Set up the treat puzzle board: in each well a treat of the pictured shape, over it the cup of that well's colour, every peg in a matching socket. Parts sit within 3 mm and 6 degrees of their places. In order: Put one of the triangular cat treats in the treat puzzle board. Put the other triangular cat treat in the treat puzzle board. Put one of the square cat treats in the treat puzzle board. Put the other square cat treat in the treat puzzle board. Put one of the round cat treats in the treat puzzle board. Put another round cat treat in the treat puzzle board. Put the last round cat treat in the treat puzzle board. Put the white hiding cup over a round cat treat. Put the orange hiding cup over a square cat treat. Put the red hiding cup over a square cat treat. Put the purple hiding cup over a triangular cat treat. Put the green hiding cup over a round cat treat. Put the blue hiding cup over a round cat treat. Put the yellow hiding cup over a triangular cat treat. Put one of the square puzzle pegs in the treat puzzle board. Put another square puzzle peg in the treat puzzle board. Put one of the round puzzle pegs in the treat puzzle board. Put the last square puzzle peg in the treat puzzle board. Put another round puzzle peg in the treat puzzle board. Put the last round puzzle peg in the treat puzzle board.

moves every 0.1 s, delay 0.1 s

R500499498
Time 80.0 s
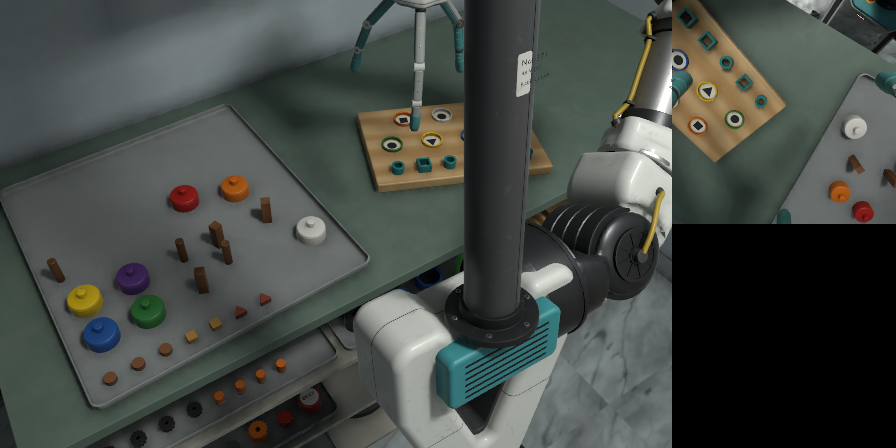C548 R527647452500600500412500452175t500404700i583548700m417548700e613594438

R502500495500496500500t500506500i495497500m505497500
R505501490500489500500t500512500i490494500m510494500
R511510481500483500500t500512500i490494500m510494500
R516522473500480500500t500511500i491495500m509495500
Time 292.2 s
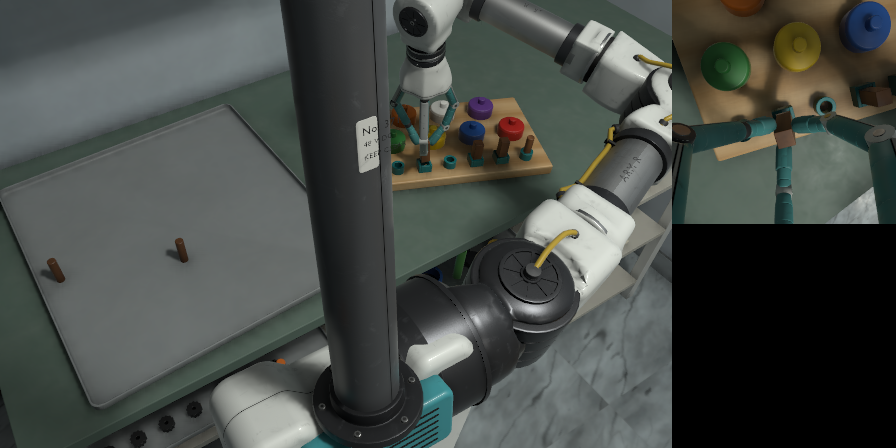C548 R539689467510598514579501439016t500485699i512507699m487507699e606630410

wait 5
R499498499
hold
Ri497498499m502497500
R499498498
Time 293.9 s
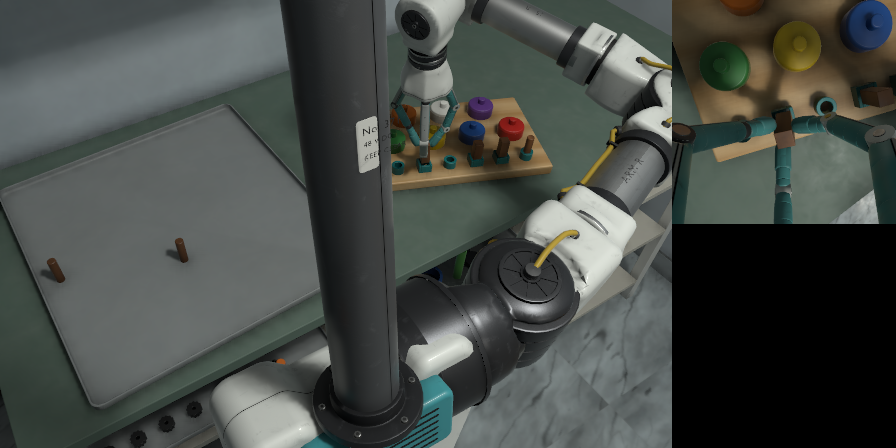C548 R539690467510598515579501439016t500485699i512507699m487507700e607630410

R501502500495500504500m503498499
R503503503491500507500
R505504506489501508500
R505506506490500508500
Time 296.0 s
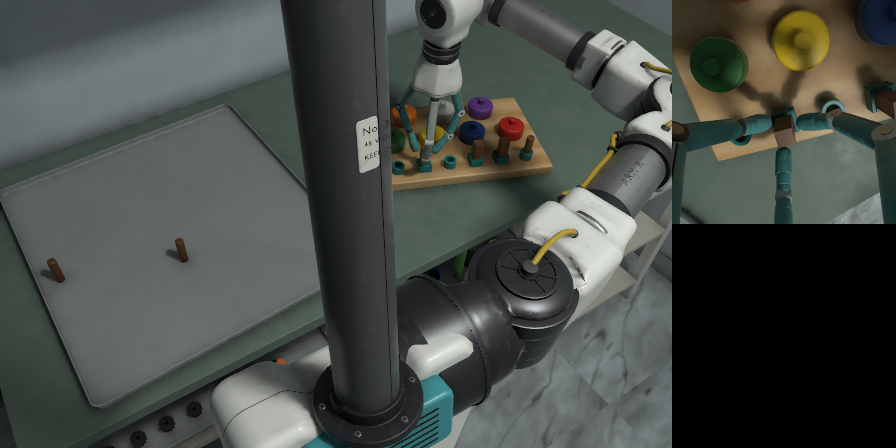C548 R540694468499600501579501439027t500480699i517510699m482510700e608632409

R494469496
R486458492m502500499
R470458485t500503499i495498499m506497498e483487514
R454467477t500501500i499500500m501500500e476487519
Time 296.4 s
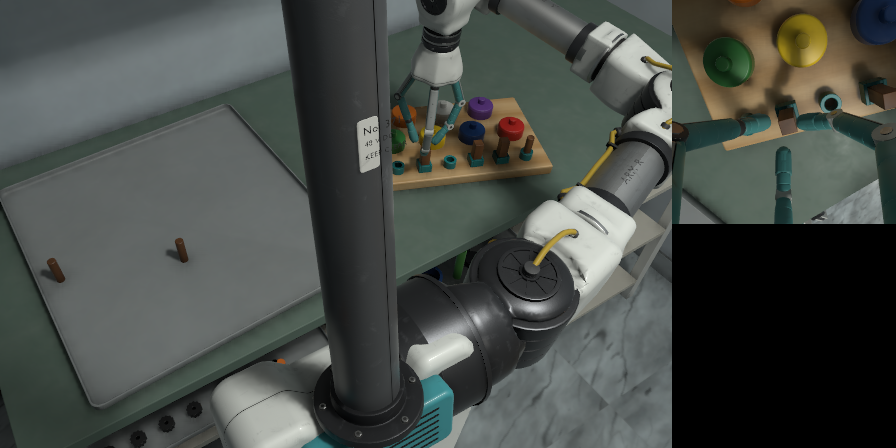C548 R537685467498600501579502439027t500479699i517510699m483510699e605630411

R441480471500500499500t500503499i496498499m504498499e470490523
R435490467t500499501i502501501m498501501e465491525
R432496466
R431498465t500499501
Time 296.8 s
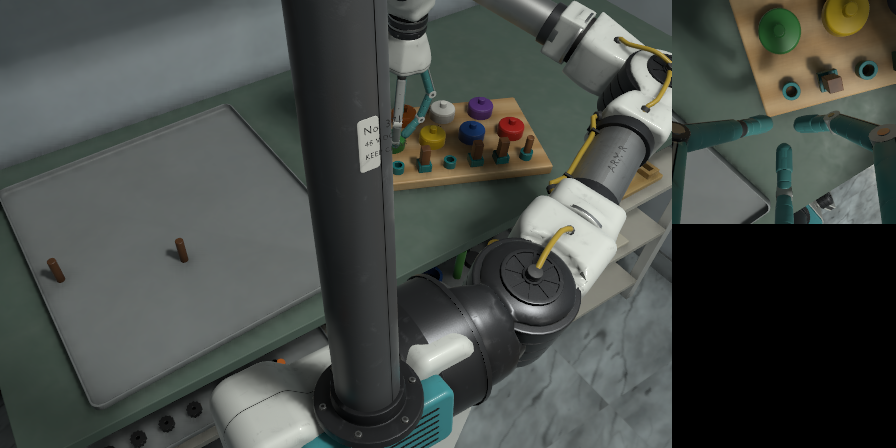C548 R519679458499600501579501439023t500481699i515509699m485509699e595626419

R431499465499500500500
R431499465
R432499465e450493522
R432499465
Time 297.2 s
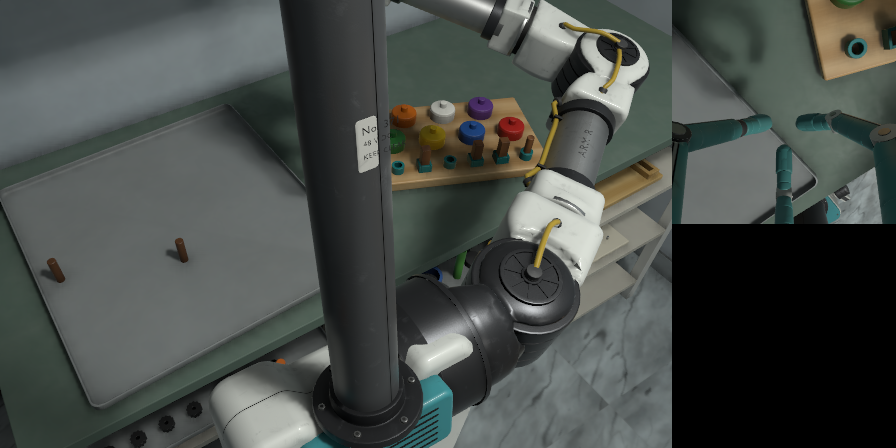C548 R497679448500600500579500439025t500481700i516510700m484509700e579624427

R432498465
R431499465
R431499466
R431500466
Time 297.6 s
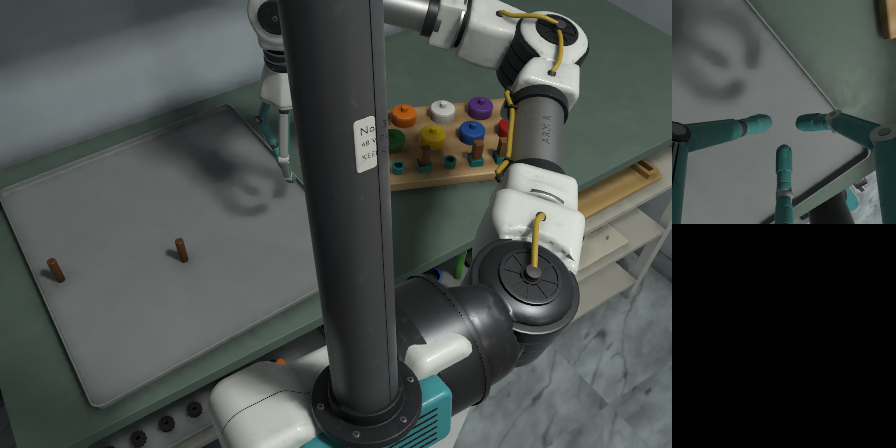C548 R478679439500600500579500439025t500481700i516510700m484509700e565622432

R432501466e435496506
R432505465500500500500e434495502
R433510466
R436515467
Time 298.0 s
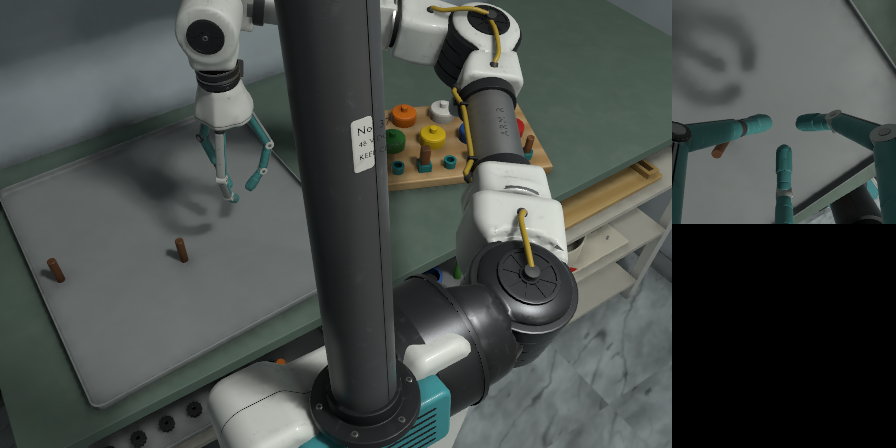C548 R456679428500600500579500439025t500481700i516510700m484509700e543620435

R446521472
R457525478
R473524486
R486520491
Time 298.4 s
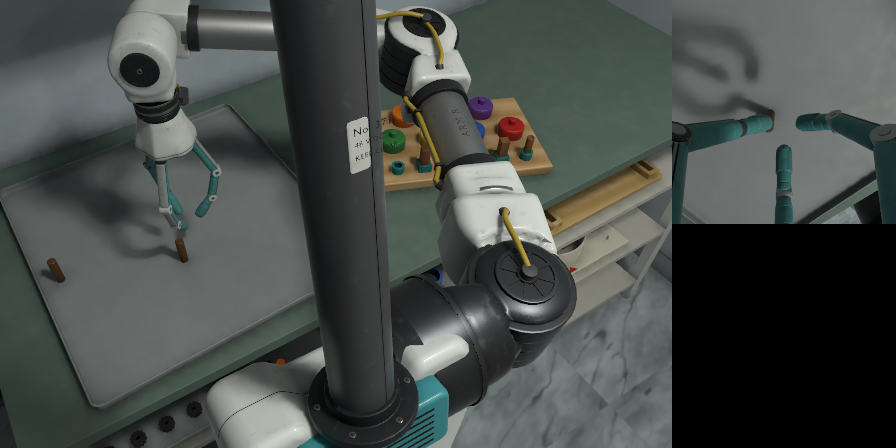C548 R437685420501600500579499439025t500481700i516510700m484509700e524621433

R494512496
hold
hold
hold
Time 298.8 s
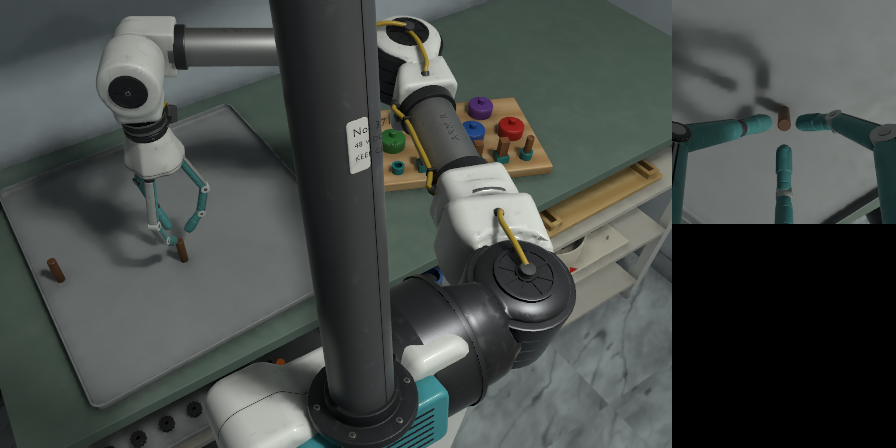C548 R434691418500600500579500439025t500481700i516510700m484509700e521624433

hold
R501505498
R501511498
R501517498
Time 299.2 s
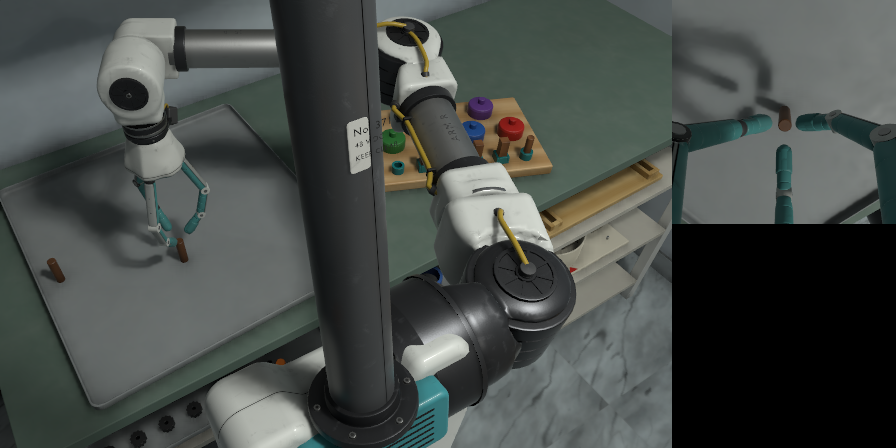C548 R434692418500600500579500439025t500481700i516510700m484509700e521625433

R500518498
R500515498
R499511498t500503500i497498500m502499500
R500506499t500506500i495497500m504497500
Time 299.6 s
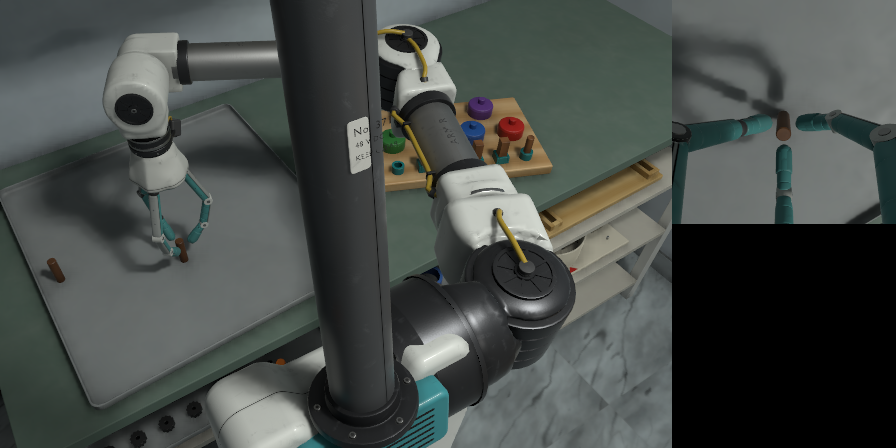C548 R434698417500600500579500439024t500481700i516510700m484509700e521628434

R500503499
R500501499t500506500i495497500m504497500
Rt500505500i495497500m505498500
Rt500506500i495497500m505498500
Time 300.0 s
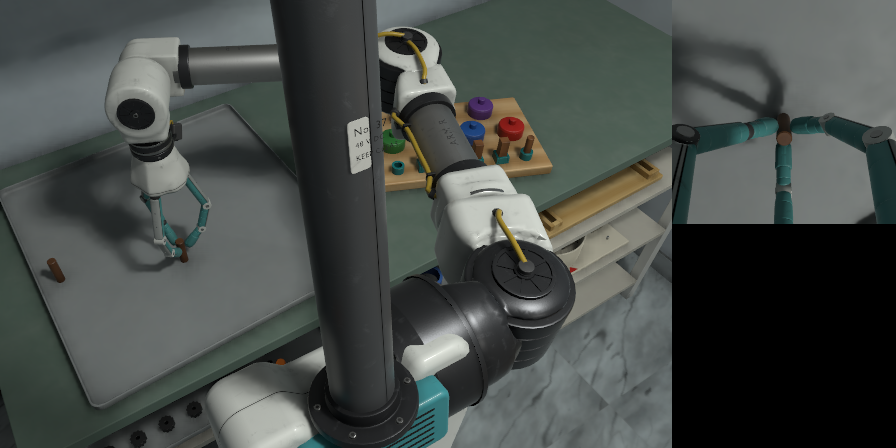C548 R434699417500600500579500439012t500488700i510506700m489506700e521628434

Rt500503499i496498498m503499499
Rt500505497i493495496m506496497
hold
Rt500505498
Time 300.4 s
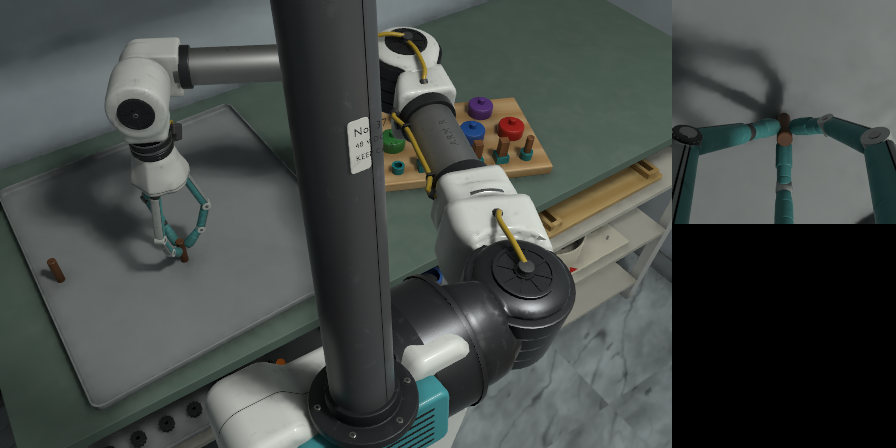C548 R434699418500600500579500439010t500489699i510506699m489506699e521628434

Ri494496498
R500495498
R500488499
R506477501
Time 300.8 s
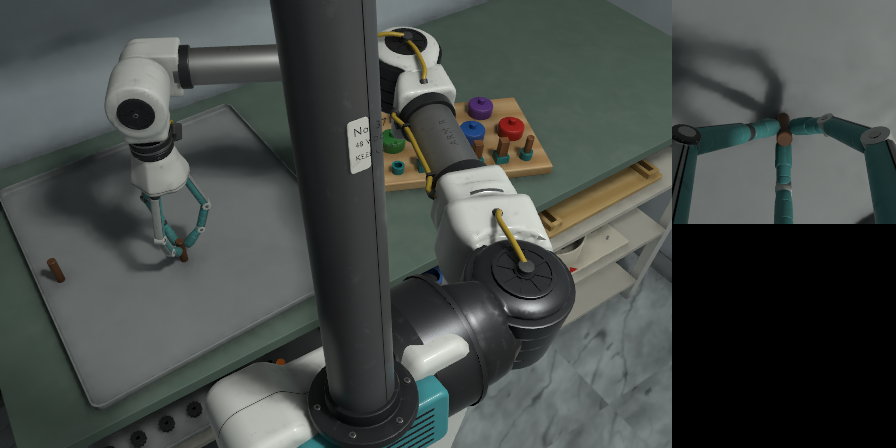C548 R434698417500600500579500439010t500489699i510506700m489506699e521628434

R515463505501499500500
R528456511501498500500
R542455517502497499500
R553461521502497499500
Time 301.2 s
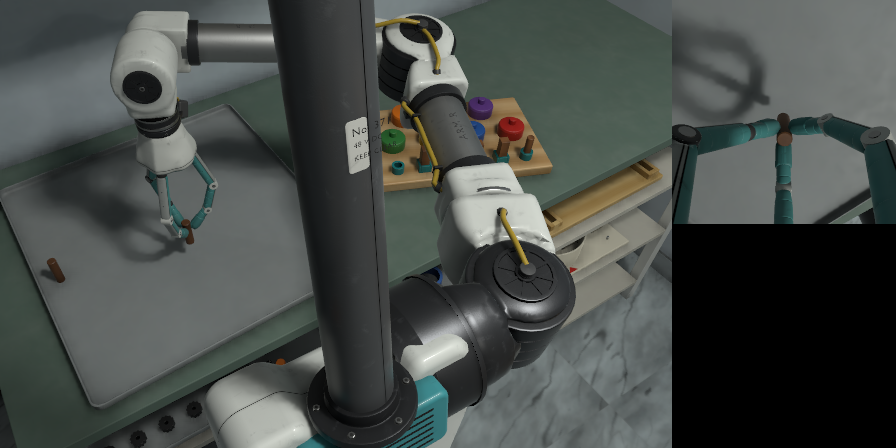C548 R439688420500600501580501440010t500489699i510506700m489506699e525624434

R561470525503496499500
R566480526503496499500
R568488527503496499500e568497496
R569493528503496498500
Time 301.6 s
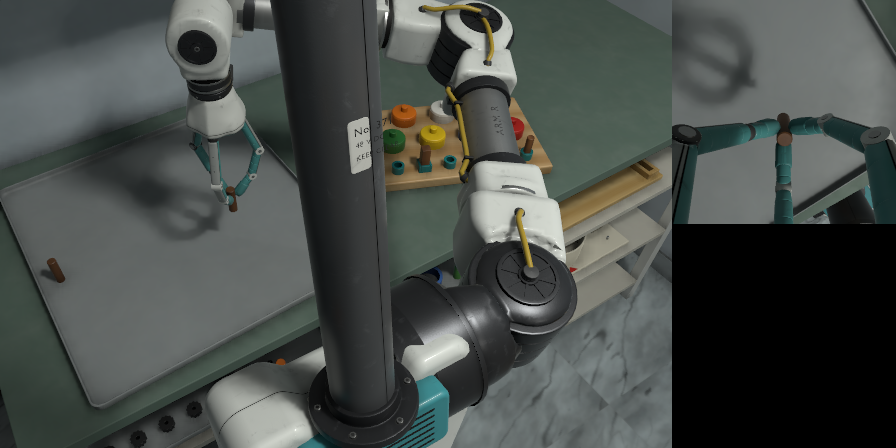C548 R459679428500600504582502443010t500489699i510506700m489506699e543620435

R570496528503496498500
R570498528503496498500
R570499528503496498500
R570499528502496498500
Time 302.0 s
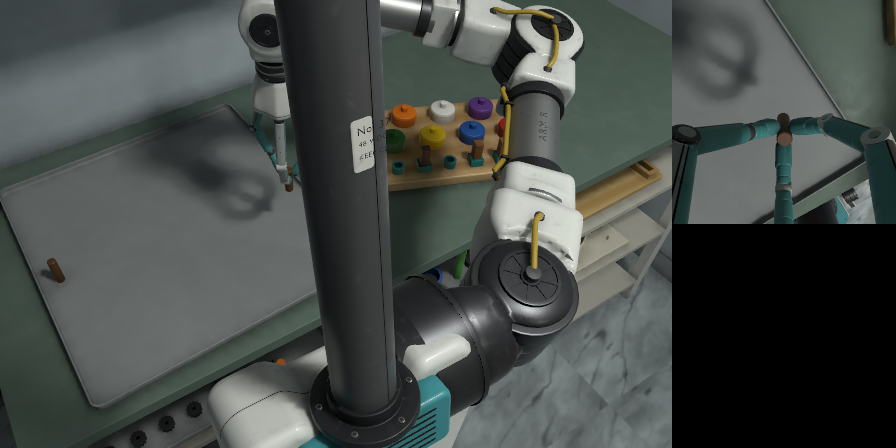C548 R484678439501600508585503447010t500489699i510506700m489506699e571621430

R569499528502496499500
R569498528503496499500
R570498528503496499500e557507469
R570498528503496498500
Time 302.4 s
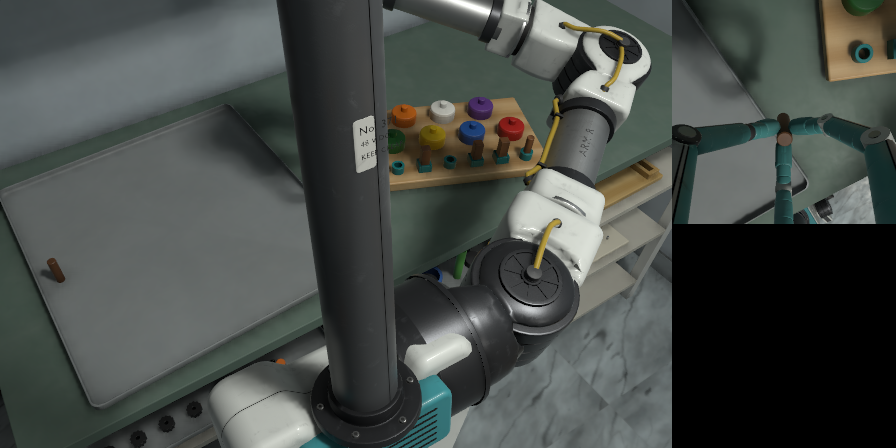C548 R504678448501600510587504451010t500489699i510506700m489506699e586624424

R570499528503496498500
R570499528503496498500
R570499528503496498500
R569500528503496498500
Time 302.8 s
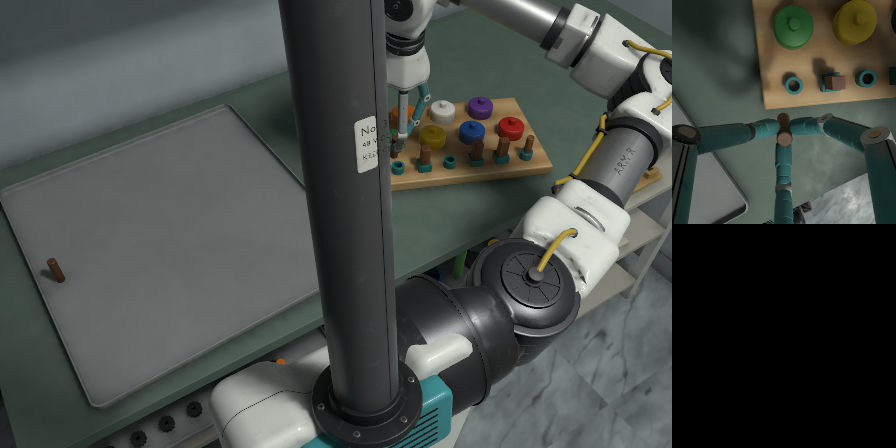C548 R530678459502599513589504456010t500489699i510506700m489506699e605627411

R568504527503496498500
R558513523503497498500
R541524515503497499500
R523529508503497499500
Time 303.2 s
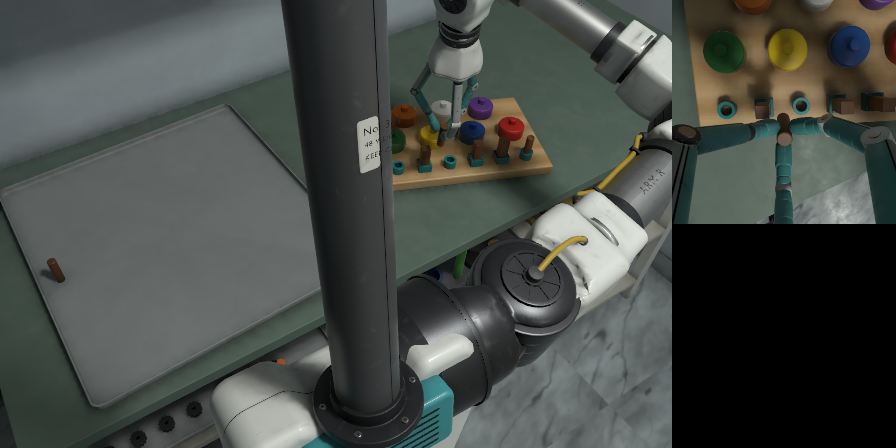C548 R548680466503599516591504459010t500489699i510506700m489506699e613630403

R510527503
R504518500
R501510499
Rt500504499i493497497m507497497
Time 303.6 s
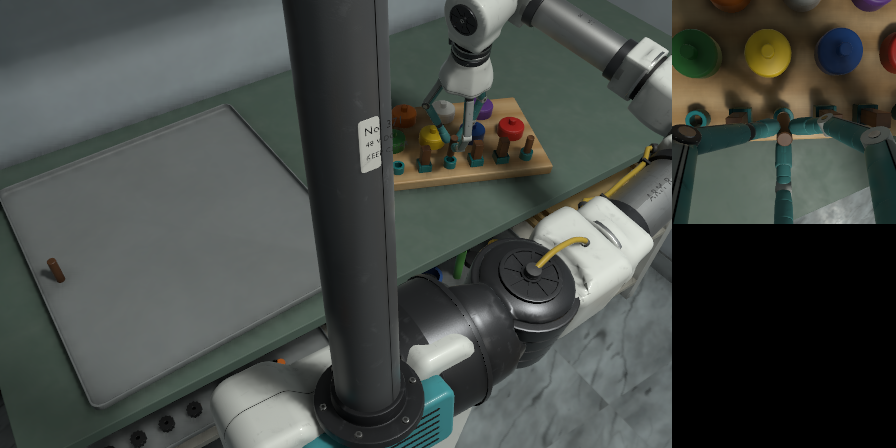C548 R552688468503598517592504461010t500489699i510506700m489506699e617632399

hold
hold
hold
R499501498500500499500
R499503498500499498500
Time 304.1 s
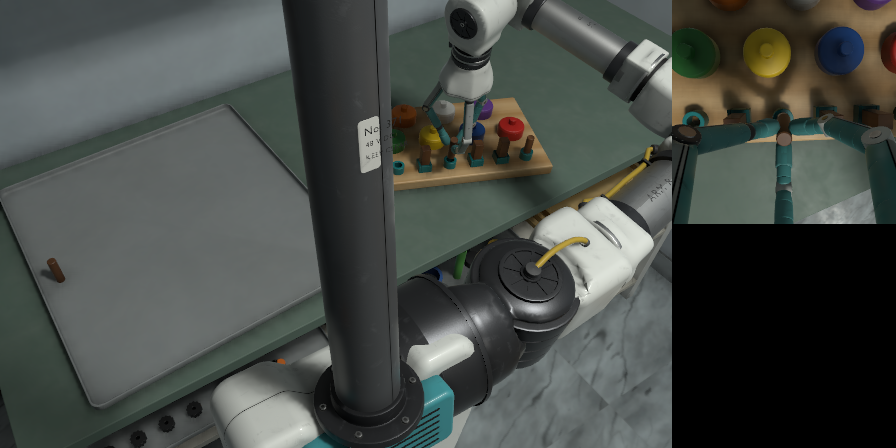C548 R552689468503598518592504461010t500489699i510506699m490506699e617632399

R499504497
R499503497499500498500
R499502501493500499500
R500502505487500501500
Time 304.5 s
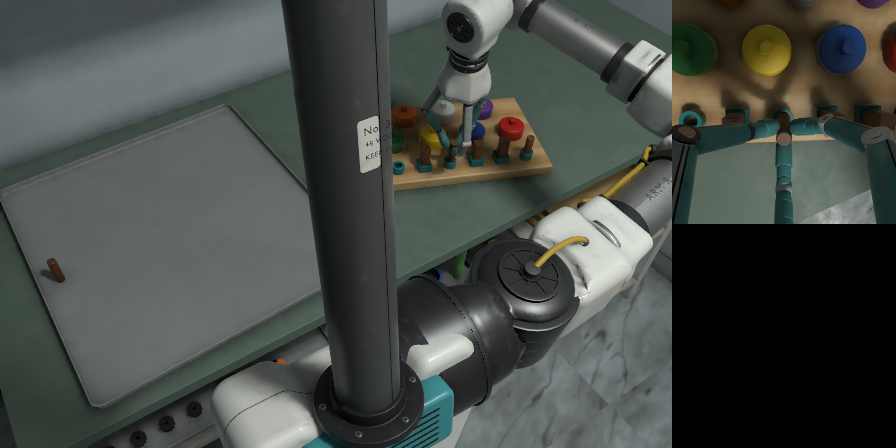C548 R552691467505598517592502462010t500489699i510506699m490506699e617632399

R500504509483500501500i494496498m506496498
R501506509484500502500e482497520
R500505506489500501500
R500505503
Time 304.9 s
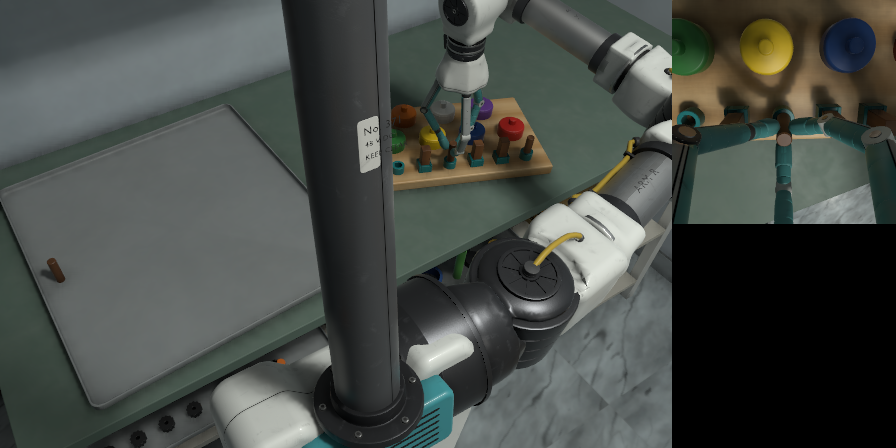C548 R552693469504600502592497462010t500489699i510506699m489506699e612632405

hold
hold
hold
hold
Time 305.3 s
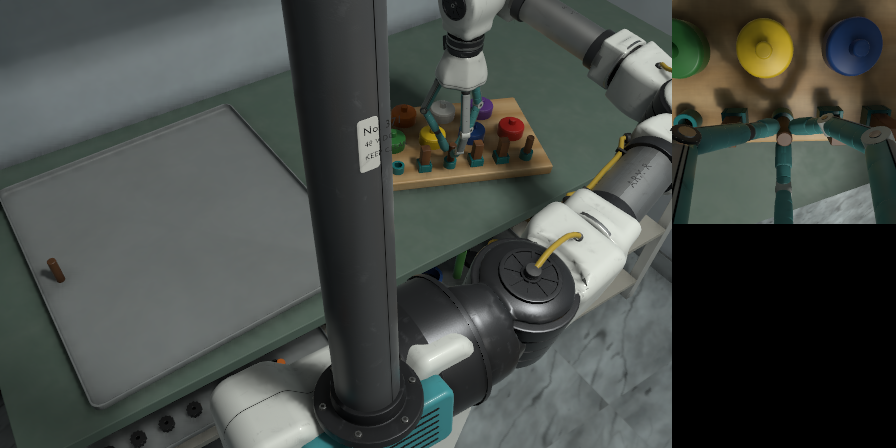C548 R552694470504600497592495462010t500489699i510506699m489506699e610631407

R499499498t500503499i495498498m505497498
R499500498t500501500i498499500m502499500
Rt500499500i501500500m499500500
Rt500499500i501501500m499501500
